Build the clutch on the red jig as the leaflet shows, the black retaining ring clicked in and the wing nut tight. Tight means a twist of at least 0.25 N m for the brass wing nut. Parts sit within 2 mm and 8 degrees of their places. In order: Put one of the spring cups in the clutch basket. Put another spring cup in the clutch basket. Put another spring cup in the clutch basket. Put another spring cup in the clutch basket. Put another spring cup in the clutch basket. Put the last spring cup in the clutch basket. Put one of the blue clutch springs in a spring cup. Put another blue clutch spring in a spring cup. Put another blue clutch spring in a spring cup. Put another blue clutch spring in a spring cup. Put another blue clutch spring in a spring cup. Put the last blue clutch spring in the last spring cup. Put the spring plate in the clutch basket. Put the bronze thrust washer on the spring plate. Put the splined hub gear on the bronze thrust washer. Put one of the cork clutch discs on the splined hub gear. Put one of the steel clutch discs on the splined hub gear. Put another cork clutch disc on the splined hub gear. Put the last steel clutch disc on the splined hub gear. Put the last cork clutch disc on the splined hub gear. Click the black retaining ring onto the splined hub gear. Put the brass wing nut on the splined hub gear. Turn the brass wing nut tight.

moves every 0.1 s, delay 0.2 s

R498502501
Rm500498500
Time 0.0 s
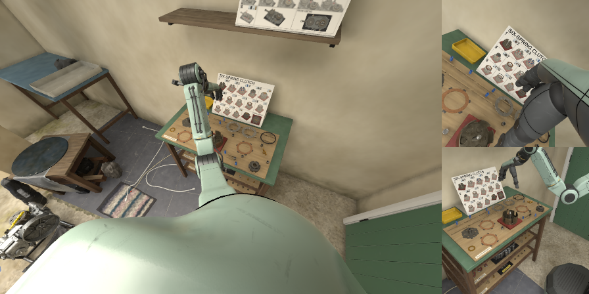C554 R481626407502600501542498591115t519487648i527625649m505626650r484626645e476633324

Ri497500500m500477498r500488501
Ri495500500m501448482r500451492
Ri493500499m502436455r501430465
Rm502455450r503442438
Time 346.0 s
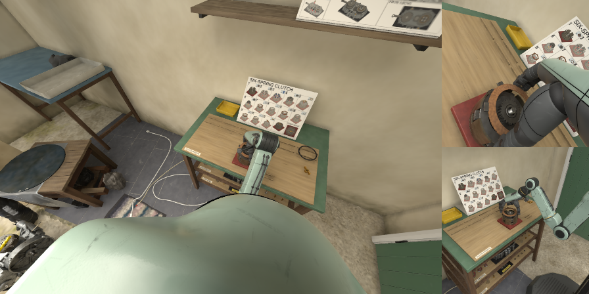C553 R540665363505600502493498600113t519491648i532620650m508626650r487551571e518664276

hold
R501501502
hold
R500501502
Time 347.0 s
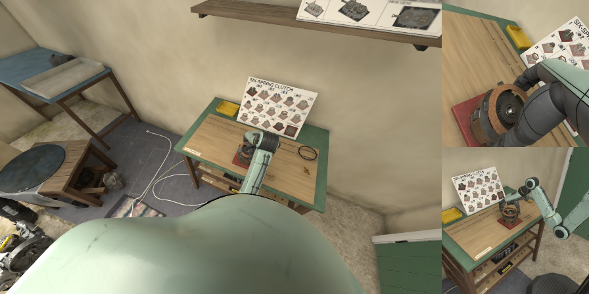C553 R540665363505600502493498600113t520491648i531620650m507626650r487551571e518663276

R499508498506498501500
R500508500
R501508502
R501508502498500501500
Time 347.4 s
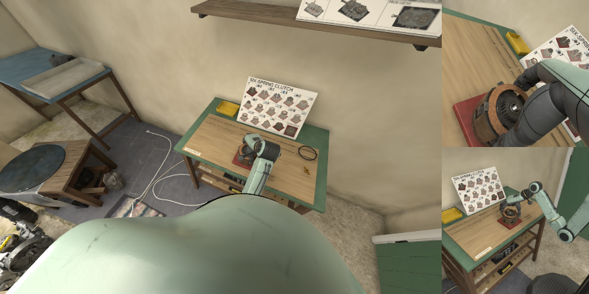C553 R540667362504599512489489599113t520491648i531620650m507626650r487551571e516665269

R501506502495500501500t498506501
R501505502494500501500
R501506503494500501500
R501505502496500500500
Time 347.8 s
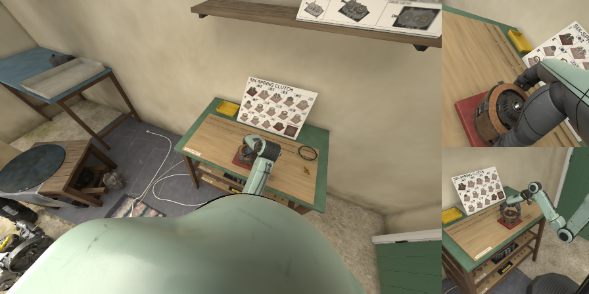C553 R540669362503600509489491599113t520491648i531621650m507626650r487551571e516665269

hold
hold
hold
hold
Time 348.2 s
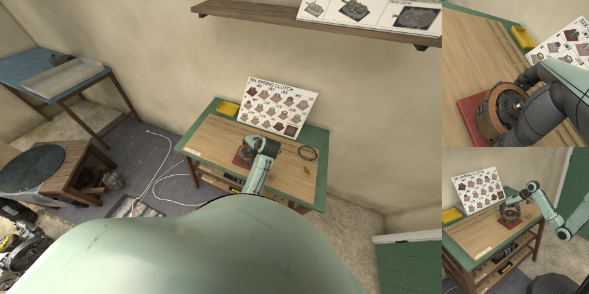C553 R540670362502600504489496599114t519492648i531624649m508626650r487551571e517665272

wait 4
R499502501
hold
hold
hold
Rt499503501i500497501m501497501
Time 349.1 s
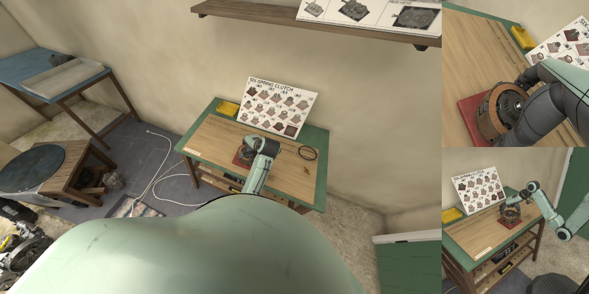C553 R540670362503600504489496599114t519492648i531624649m508627650r487551571e517665272

R501503502t500501500i500499500m500499500
Rt500499500i500501500m500499500
Rm500499500
Rt500499500i499501500
Rt500499500
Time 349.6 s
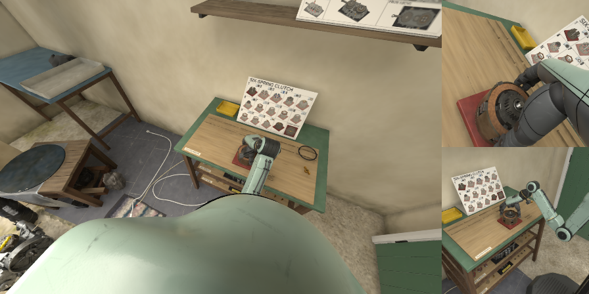C553 R540670362503600504489497599115t519491648i531625649m507627650r487551571e517665272

Rt500498499i500502499
hold
Ri500501500
hold
hold
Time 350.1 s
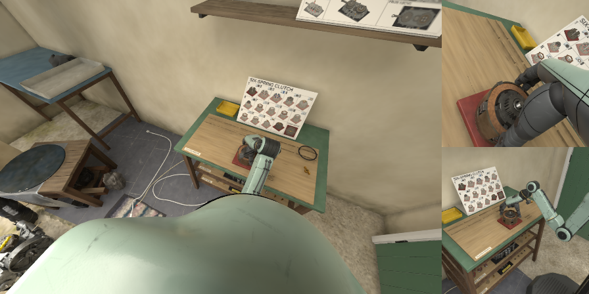C553 R540671362503600504489497599115t519488647i531627648m507627650r487551571e517665272

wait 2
Rm500498500
R500501502
R500498502
R500495502
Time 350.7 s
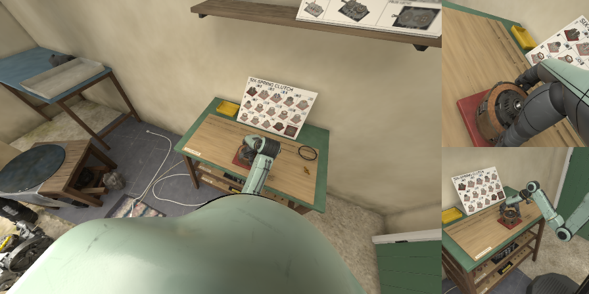C553 R540670362503600504489497599115t519488647i531628648m507627650r487551571e517665272

R500493502m501499500
R500490502
R501488502t500499500r500499503
R500490502i500499500r500498505
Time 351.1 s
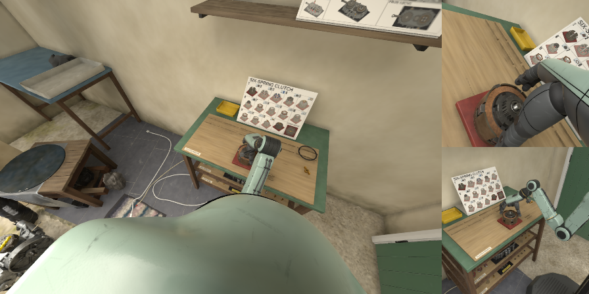C553 R540668362503600504489497599115t519488647i531627648m508626649r487551571e518664273

R500495502t501499500r500499506
Ri500499500r500499505
hold
hold
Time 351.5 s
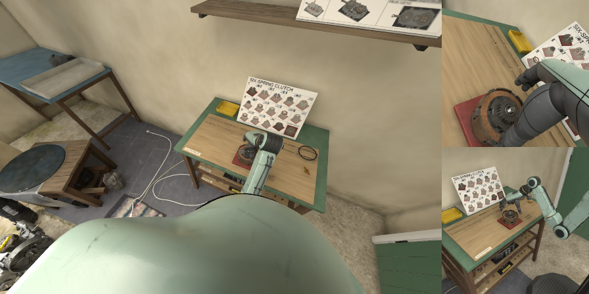C553 R540663362503600504489496599115t519487647i531626649m508626649r487549575e519663276

hold
Ri498500500m499485500
Ri494500500m498455489
Ri491499500m499435462
Ri492499500m501448444r500500501
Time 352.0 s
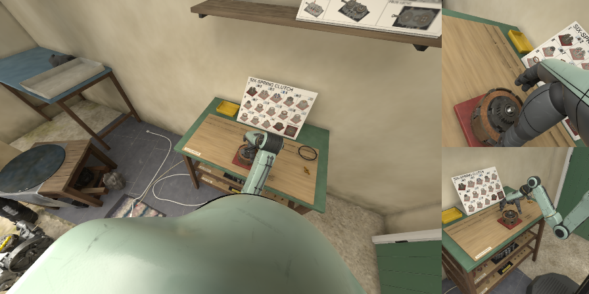C553 R540663362503600504489497599115t520487647i530626649m508622650r487548579e519663276

Ri495499500m502475455
hold
Rm500499494
hold
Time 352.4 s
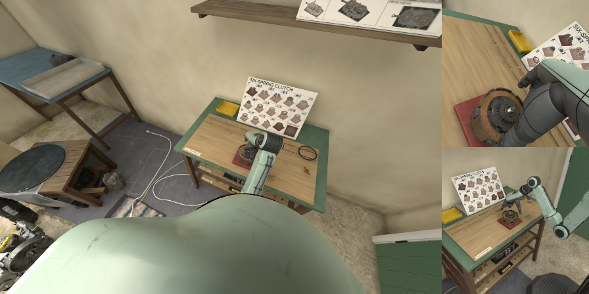C553 R540663362503600504489497599084t520487648i521625648m507555602r487548580e519663276

R503501503500502500500t500504501i500497501
R511499504500506500500t500506502i500498501
R519497504499510500500t500510503i500494502m500500498r500500498
R525497505499514500500t500501500i500499500m501500500r499500500
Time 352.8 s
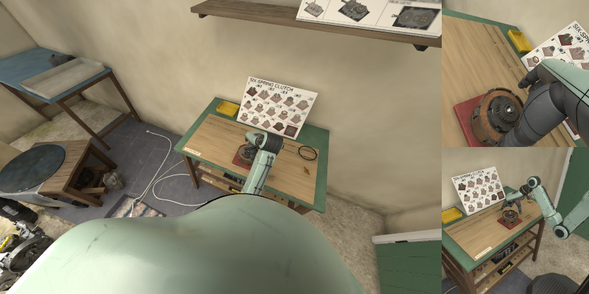C553 R541663362503600504490497599082t520488648i520624649m508553590r487548580e519663276

R529498506500517500500m500500501r500500501
R529498505500518500500m500500501r500500501
R528498505500518500500
R528499506500518500500t500499500
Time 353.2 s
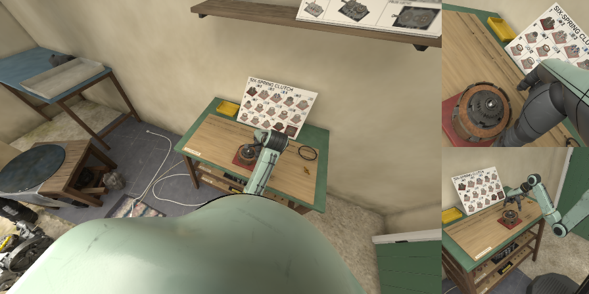C553 R551661363503600503510497599073t520493649i520618651m508552590r486548580e522662279

R528499506500518500500
R527500505500518500500
R526501505500518499500
R526501505499518499500
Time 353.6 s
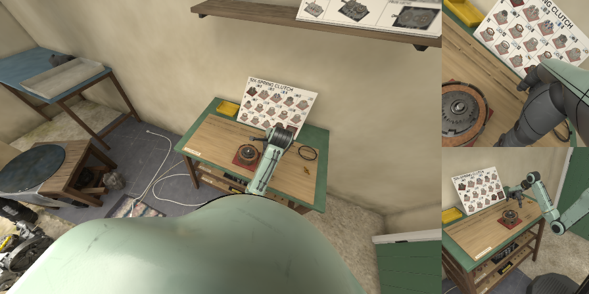C553 R564659364502600502537498593075t520491648i520617651m508553590r487548580e524661282

R526502505499518500500
R525503505500518500500
R525503505500518499500
R525503505500518499500
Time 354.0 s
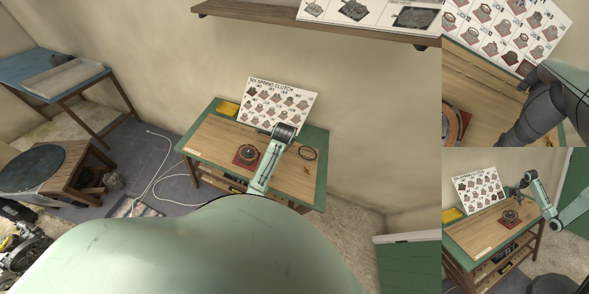C553 R576659365502600500562498579075t520491648i520617651m508553590r487548580e527659286

R525504506500518500500
R525506506500518500500
R526506505500518499500
R526507505500518499500
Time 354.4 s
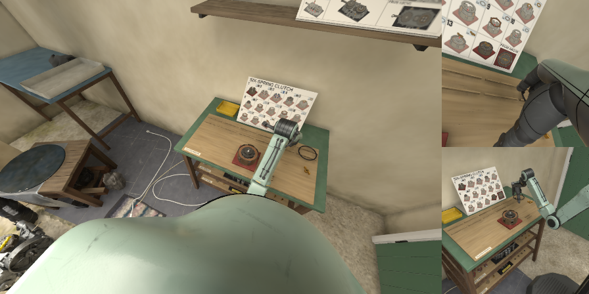C553 R587660367501600500581499558075t520491648i520617651m508553590r487548580e530656291

R525507505500518500500
R525508505500518500500
R526509505500518500500
R527509506500518500500
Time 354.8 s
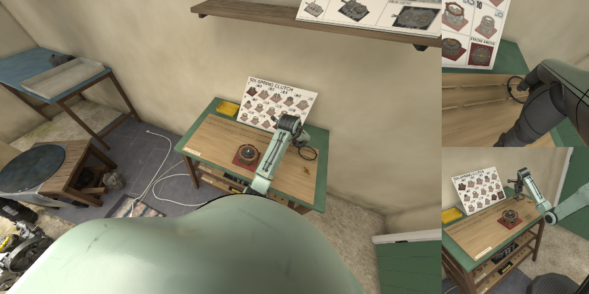C553 R598662368501600500594499533075t520491648i520617651m508553590r487548580e534653296

R527510506500518499500
R528511506500518499500
R528512506500518500500
R529512506500518500500
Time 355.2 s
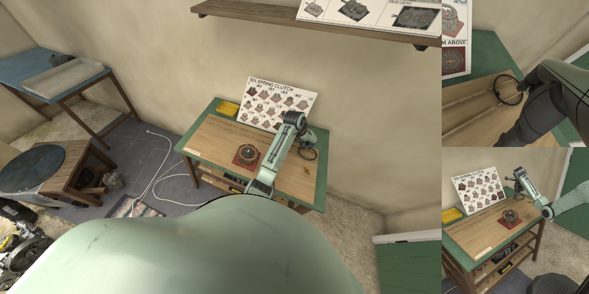C553 R610666369501600500600499506075t520491648i520617651m508553590r487548580e539647302

R530513506500518499500
R532514507500517499500
R531514508500516500500
R526515508500513500500
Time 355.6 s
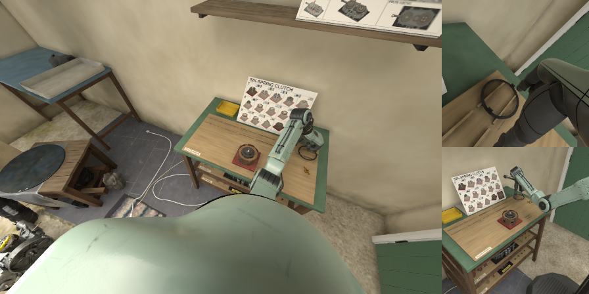C553 R621670370500600500598500481075t520491648i520617651m508553590r487548580e546639310

R519516506500509500500
R509513504499504500500
hold
hold
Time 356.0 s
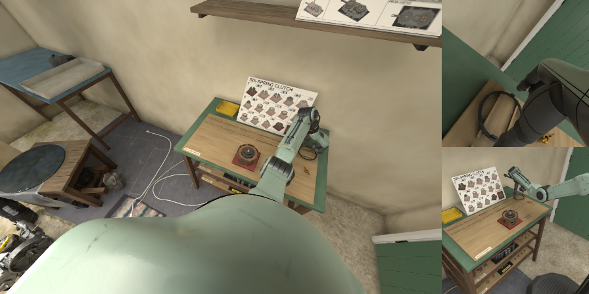C553 R633675371500600500591500458075t520491648i520617651m508553590r487548580e554628316

hold
R502514503499501501500
R502520503498502501500
R502522503
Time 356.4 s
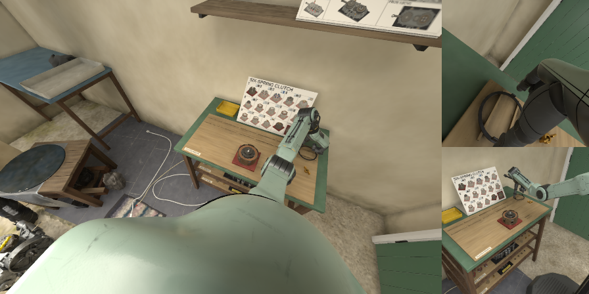C553 R633676371500600500591500458075t520491648i520617651m508553590r487548580e554627317

R501522503
R500521501
R500519500
R500516501
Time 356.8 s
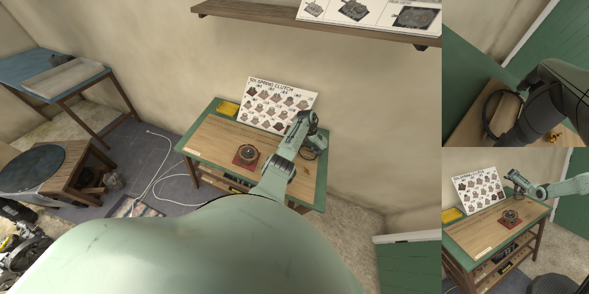C553 R634680371500600500590500456075t520491648i520617651m508553590r487548580e555626317

hold
Ri500506498
hold
Ri499507498
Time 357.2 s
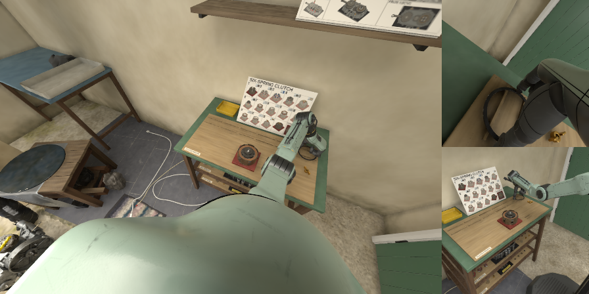C553 R633682371500600500590500456075t520491648i520618651m508553590r487548580e554627317

Ri500504499
R501511502i500502499
R501510502
hold
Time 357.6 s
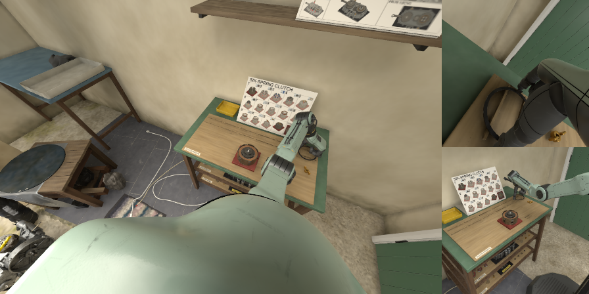C553 R633682371500600500590500456077t520491648i519622649m508553590r487548580e554627317

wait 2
Rt500504500i500493501
Rt500508500i500490501
Rt500510500i500493500
Rt500503500i500498500
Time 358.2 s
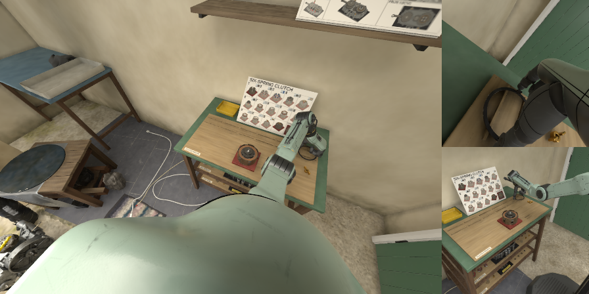C553 R633682371500600500590500456075t520492649i520620649m508553590r487548580e554627317

Rt500502501i500496501m500500499r500500499
Rt500505502i500491502m500499496r500500496
Rt500507502
Rt500509501i500492501m500500496r500500496
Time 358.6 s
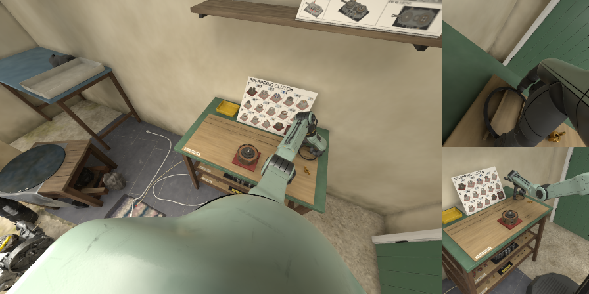C553 R633682371500600500590500456068t520496649i520615650m508553590r487548580e554627317

Rm500500496r500500497
Rm500500496r500500497
R501511501m500500496r500501497
Rm500500496r500501497
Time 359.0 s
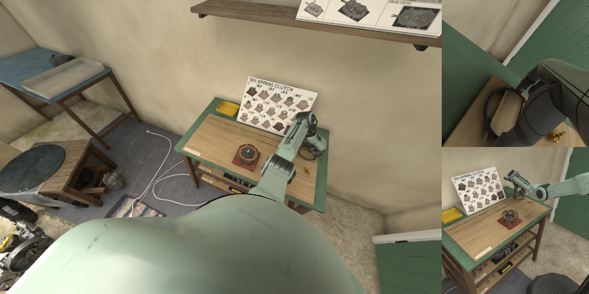C553 R633682371500600500590500456067t520497649i520613650m508552584r487548575e554627317

R501510502
R501506502m500500497r500501497e496514485
R500501502e495508484
R500495502m500501498r500501497e495502484
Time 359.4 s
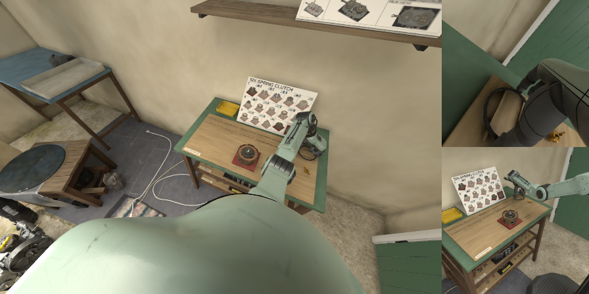C553 R633682371500600500590500456067t520497649i520613650m508552579r487549571e554627317

R500491501497500502500e495499484
R500488501e496499484
R500489501t499508501m500501499r500501499e495500484
R500490501e495500484
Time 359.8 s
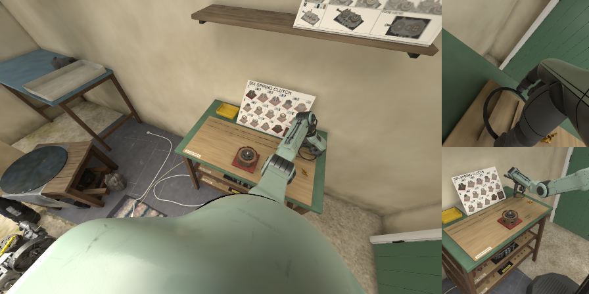C553 R633682371500600500590500456067t520497649i520613650m508553577r486551568e555627317

R500492501e495500484
R500493501e495500484
R500494501e495500484
R500494501e495500483
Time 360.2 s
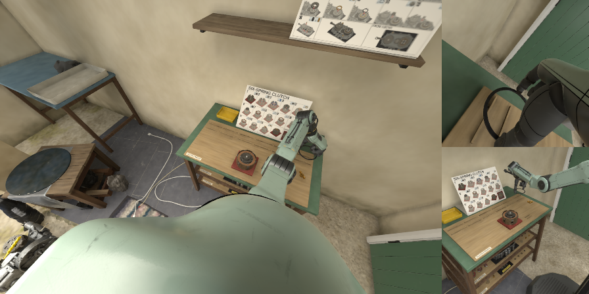C553 R633681371500600500590500456068t519497649i520613650m508554576r486552567e555626318

R500494500e495500483
R499495500496500502500e495499483
R499495500e495499483
R499496500e495500483
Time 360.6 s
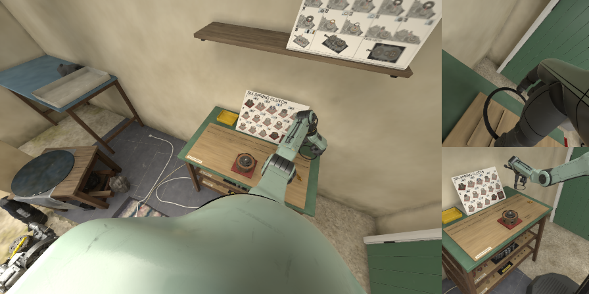C553 R633681372500600500590500456068t519497649i520613650m508554576r486552567e555626318

R499497499496500503500e495501482
R499498499e495502482
R499499499e495503482
R498500499e494503482
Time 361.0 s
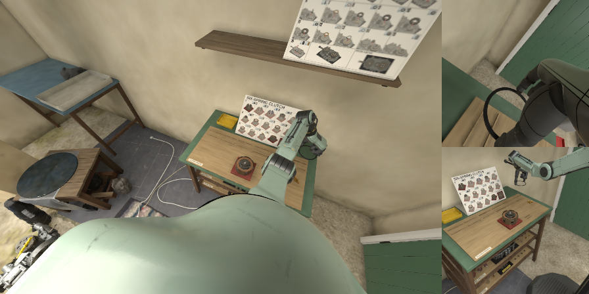C553 R633681372500600500590500457068t519497649i520613650m508554576r486552567e555626319

R498500499e494502482
R498503499e494502482
R498507499t501508501e494504481
R498513498e494513482
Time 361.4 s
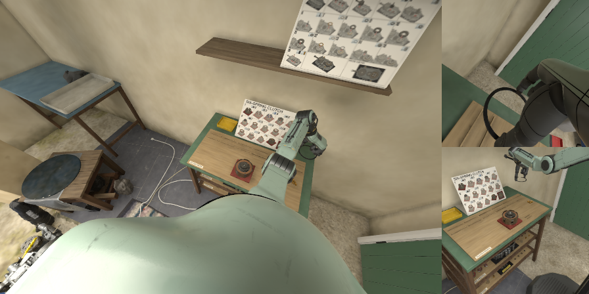C553 R633681372500600500590500457068t519497649i520613650m508554576r486552567e555626319

hold
hold
R497524497
hold
